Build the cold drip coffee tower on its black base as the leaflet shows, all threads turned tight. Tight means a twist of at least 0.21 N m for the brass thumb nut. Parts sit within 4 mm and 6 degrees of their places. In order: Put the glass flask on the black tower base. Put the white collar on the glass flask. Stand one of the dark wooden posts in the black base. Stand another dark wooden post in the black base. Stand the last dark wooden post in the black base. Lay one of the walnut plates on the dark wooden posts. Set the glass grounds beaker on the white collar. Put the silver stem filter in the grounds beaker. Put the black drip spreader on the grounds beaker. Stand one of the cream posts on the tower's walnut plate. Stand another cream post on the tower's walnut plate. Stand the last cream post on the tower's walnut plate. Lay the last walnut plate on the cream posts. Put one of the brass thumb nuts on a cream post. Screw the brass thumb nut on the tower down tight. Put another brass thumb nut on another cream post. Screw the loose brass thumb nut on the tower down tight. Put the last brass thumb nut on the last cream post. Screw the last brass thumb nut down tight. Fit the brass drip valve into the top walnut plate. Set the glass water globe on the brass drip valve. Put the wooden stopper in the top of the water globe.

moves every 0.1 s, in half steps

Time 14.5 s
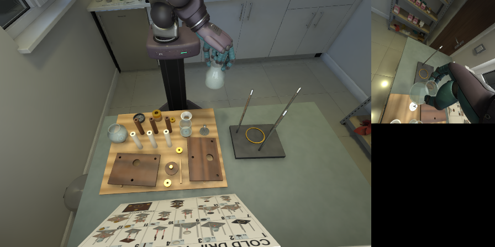C554 R524583372500600500593500463034t515521624i524570626m506570625r490543556l478541551e464500455

R551420472499550499500
R550438470499552499500
R550450470500552497500
R550458470500552497500
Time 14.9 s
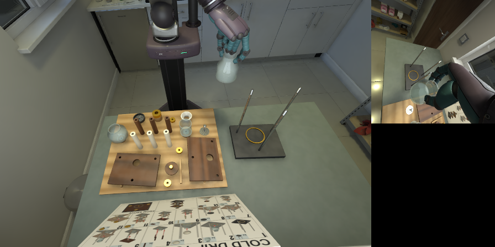C554 R533573367501600500579499439034t515521624i524570626m506570625r490543556l478541551e469499458

R551466472499552499500
R551472472500552500500
R552478470499552499500
R551482472499552499500
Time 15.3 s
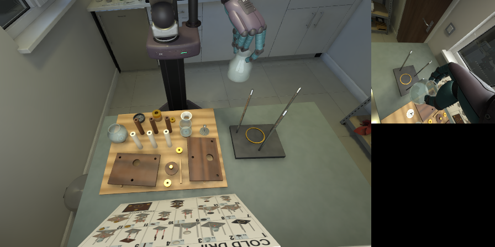C554 R541569362501600500559499419034t515521624i524570626m506570625r490543556l478541551e473500456

R550486470499552499500
R550490470499552499500
R550492470499552499500
R550496470500552500500
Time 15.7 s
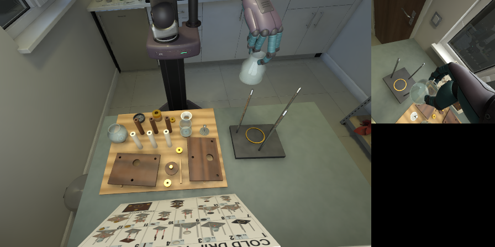C554 R549568357501600499534499406034t515521624i524570626m506570625r490543556l478541551e480501451

R551498472500552500500
R550498470499552499500
R551500472499552499500
R550506470497552500500
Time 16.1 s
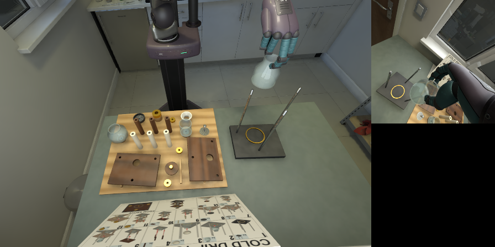C554 R558568352501600499506499400034t515521624i524570626m506570625r490543556l478541551e490505445

R548514472500552500500
R547528473500550500500
R545544475500546500500t501522495i498487497
R538568479499538499500
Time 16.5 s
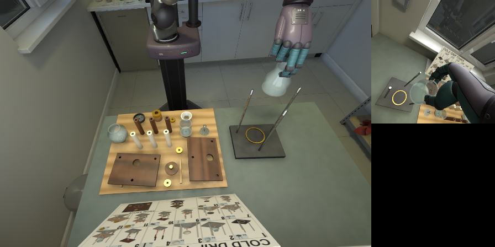C554 R565573347501600499479499402034t515521624i524570626m506570625r490543556l478541551e503512439

R530592485497530500500
R517610492500520500500
R507620496
R500624500500504500500
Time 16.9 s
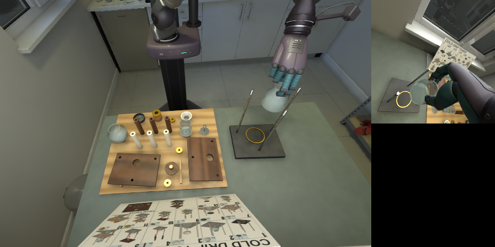C554 R569588346500600499469499405034t515521624i524570626m506570625r490543556l478541551e511519434

R499626501
R497626503
R497626503
R497626503
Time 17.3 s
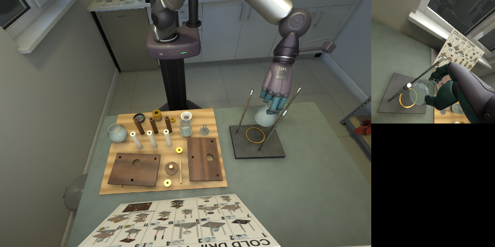C554 R569611345500600499469499405034t514521624i524570626m506570625r490543556l478541551e516524432

R497626503
R497620503
R497610503e533548476
R499586504e526542480
